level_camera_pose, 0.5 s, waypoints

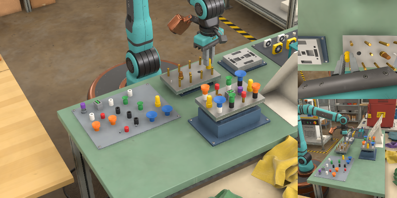R 162 999 1547, 0 100 0, -74 0 -67, 15. Camera 1068, -4 60 80, 100 6 0
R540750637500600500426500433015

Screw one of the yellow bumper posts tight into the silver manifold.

R540750637500600500426500433030
